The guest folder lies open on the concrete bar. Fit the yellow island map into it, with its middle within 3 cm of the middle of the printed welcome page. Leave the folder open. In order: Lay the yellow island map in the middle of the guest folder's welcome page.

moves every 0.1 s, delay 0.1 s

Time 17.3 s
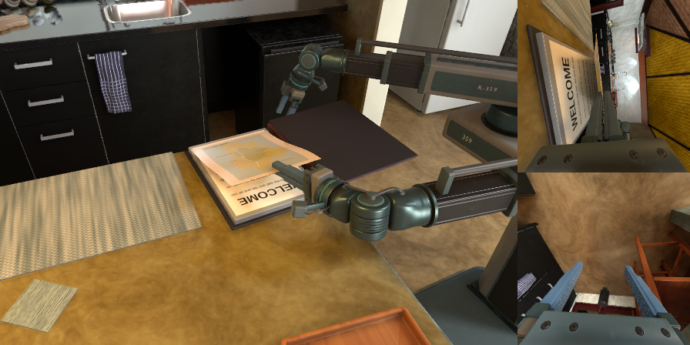C538 R520680549468594511511515402080e563621535 L510637421439524575489403522002e573621382

L502524500489500495500
L501516501492500496500
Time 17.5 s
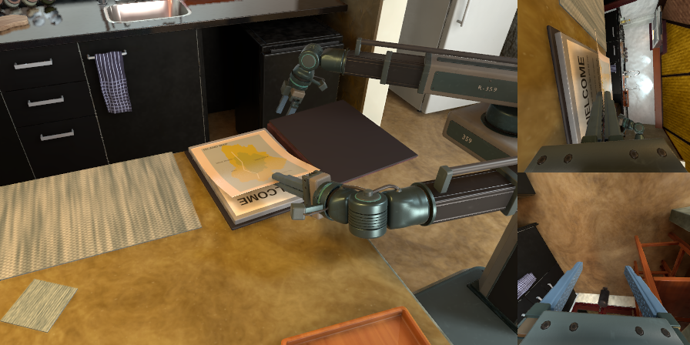C538 R520680549468594511511515402080e563621535 L511643421440534573485406532002e572621383

L501508500
hold
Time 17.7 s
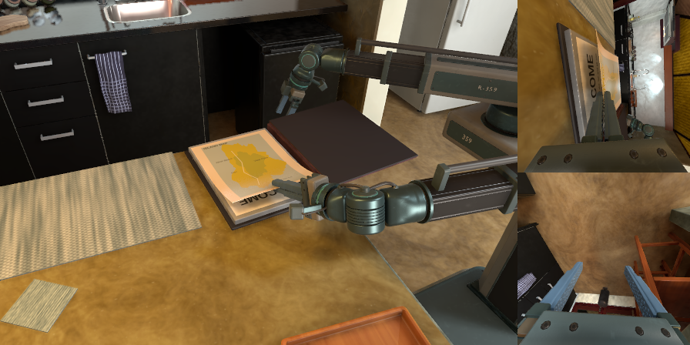C538 R520680549468594511511515402080e563621535 L510646421441539571483408536002e572621384

hold
L501499500500499500500
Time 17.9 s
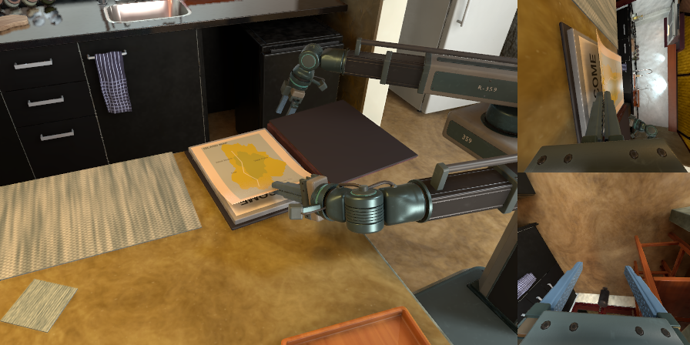C538 R520680548468594511511515402080e563621535 L510646421441540571482409536002e572621384

hold
hold
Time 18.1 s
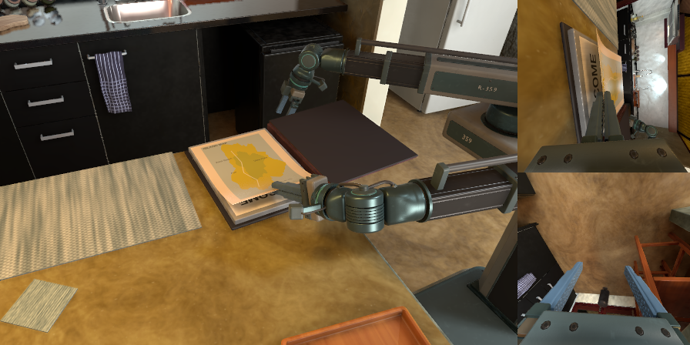C538 R520680549468594511511515402080e563621535 L510646421441540570482409536002e572621385

L501498499500500500512
hold
hold
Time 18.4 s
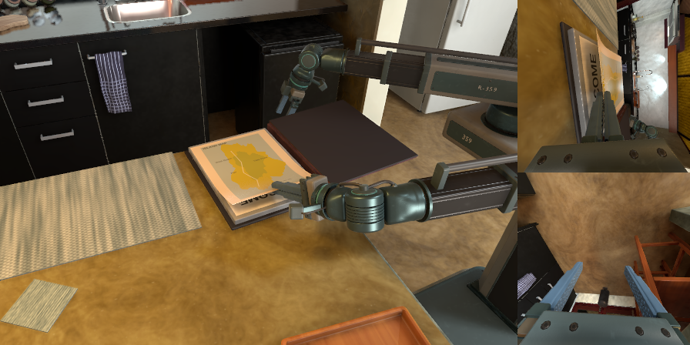C538 R520680549468594511511515402080e563621535 L510646421441540570482409536002e572621385

hold
hold
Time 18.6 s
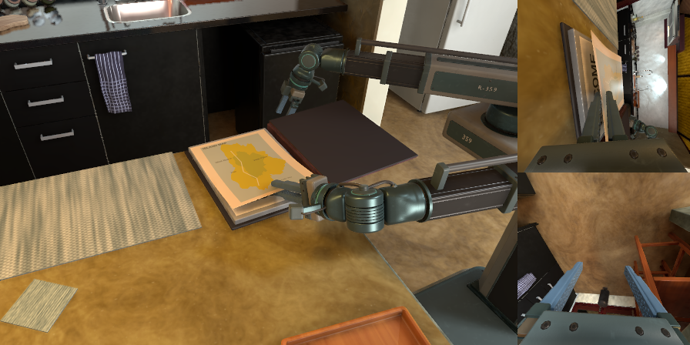C538 R520680549468594511511515402080e563621535 L510646421441540570482409536014e572621385

hold
L502498499
L504498496
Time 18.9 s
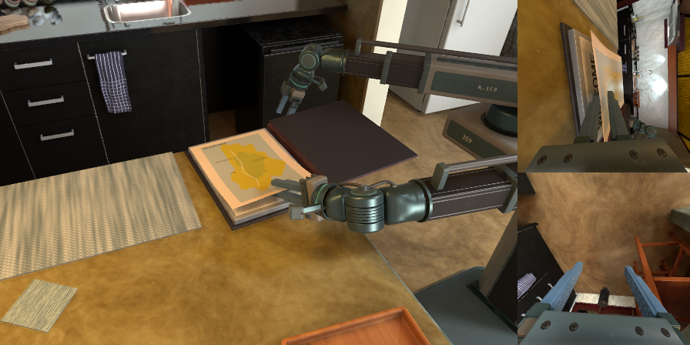C538 R520680549468594511511515402080e563621535 L510646421441540570482409536014e572621385

L507498491
L511498484
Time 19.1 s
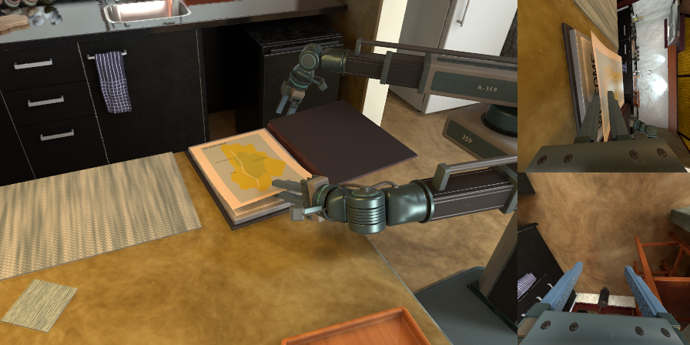C538 R520680549468594511511515402080e563621535 L512646419441540570482409536014e573621383

L514497479
L517493475503501501500
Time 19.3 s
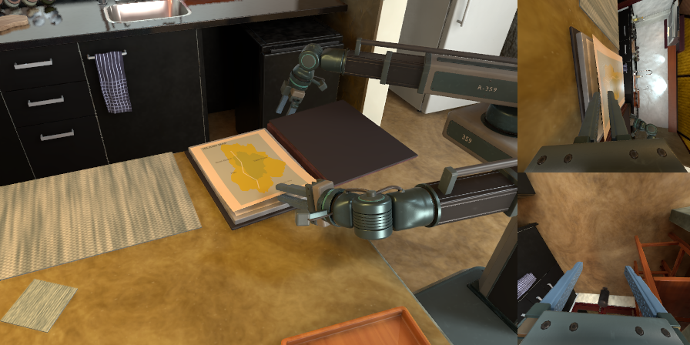C538 R520680548468594511511515402080e563621535 L515646414441539571482408536014e576621379

L518486473506501503540
L517479473509500505540
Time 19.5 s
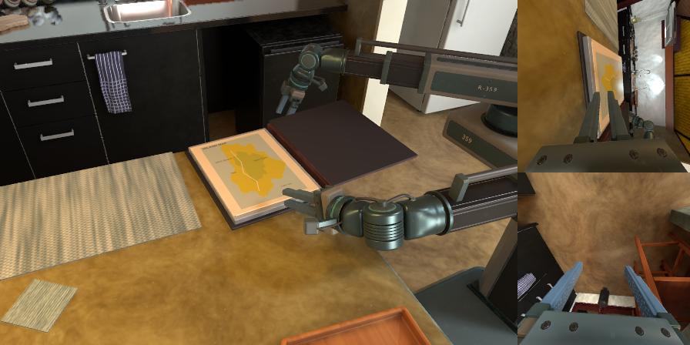C538 R520680548468594511511515402080e563621535 L518644409441536572484407533014e579621374

L516473476511500506540
L513472480512500506540
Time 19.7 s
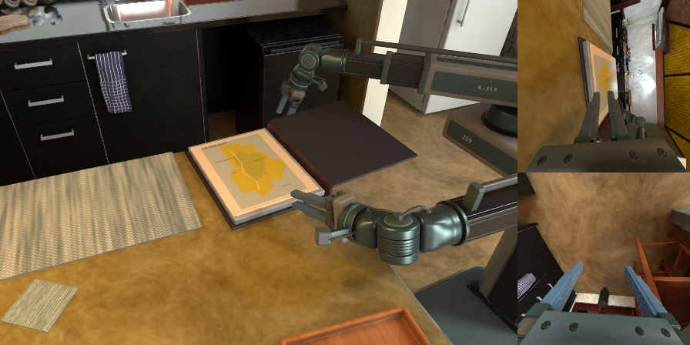C538 R520680548468594511511515402080e563621535 L521639404439527574488404525014e583621368

L510474485511500505540
L507479491508500504540
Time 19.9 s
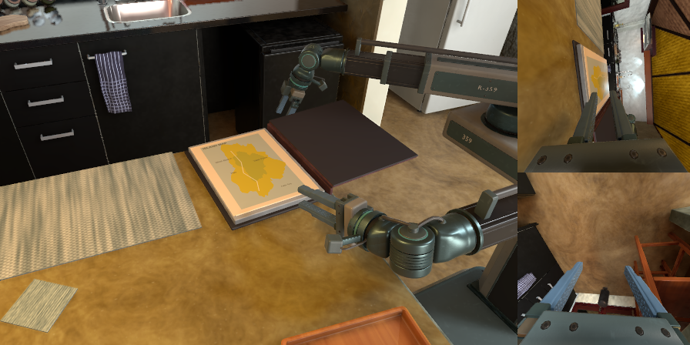C538 R520680548468594511511515402080e563621535 L524633401438519576491402518038e585621364

L505486494506500503540
L502492497503500501528
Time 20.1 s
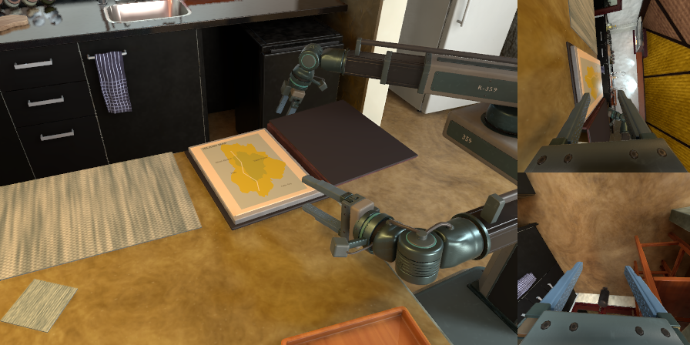C538 R520680548468594511511515402080e563621535 L525631399438515577493401514067e586621363

L501496499
hold
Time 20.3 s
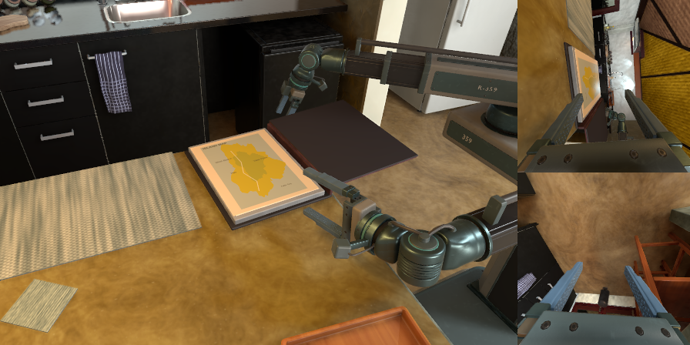C538 R520680548468594511511515402080e563621535 L524630399438514577494401512080e586621363

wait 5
L501498501
hold
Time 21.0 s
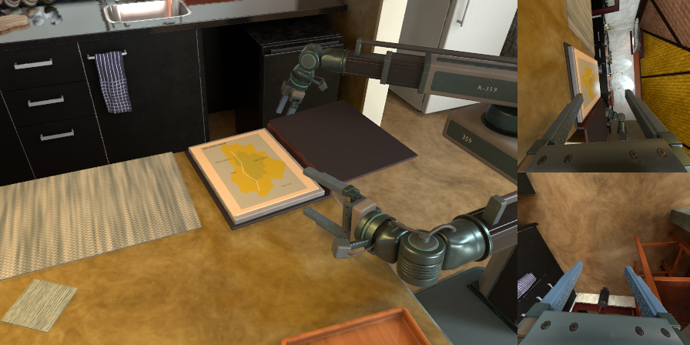C538 R520680548468594511511515402080e563621535 L524630399438514577494401512080e586621363

hold
hold
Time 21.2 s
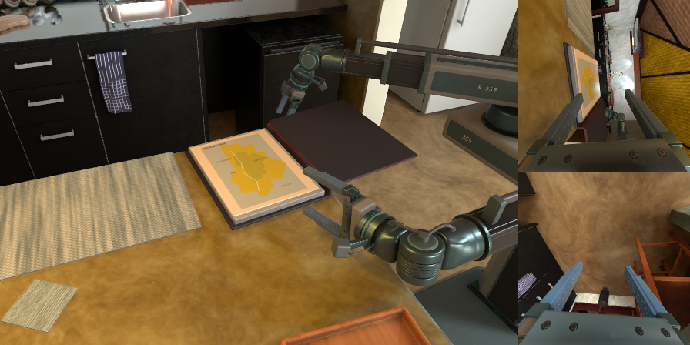C538 R520680548468594511511515402080e563621535 L524630400438514577494401512080e586621363

hold
hold
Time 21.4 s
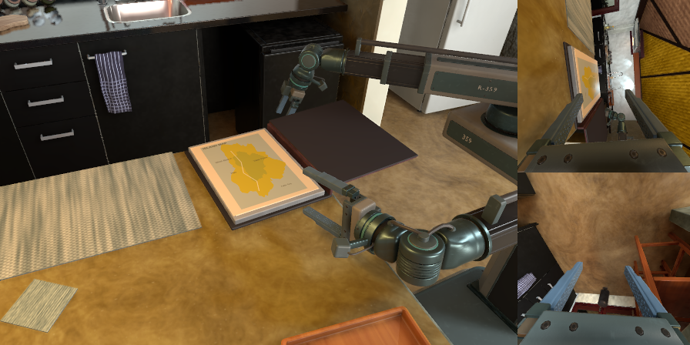C538 R520680548468594511511515402080e563621535 L524630400438514577494401512080e586621363

hold
hold
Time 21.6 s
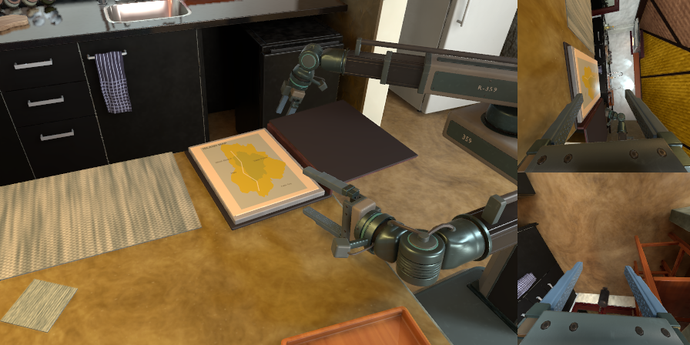C538 R520680548468594511511515402080e563621535 L524630400438514577494401512080e586621363

hold
hold
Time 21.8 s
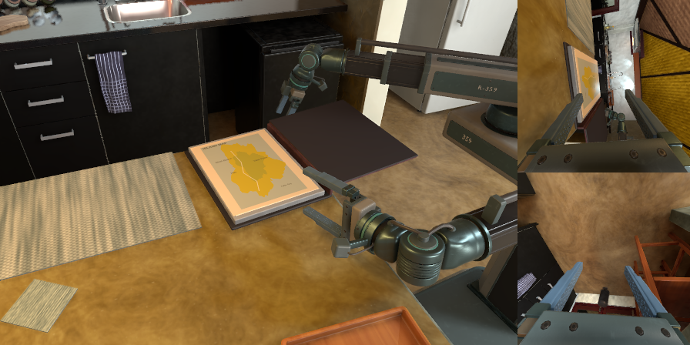C538 R520680548468594511511515402080e563621535 L524630400438514577494401512080e586621363

done
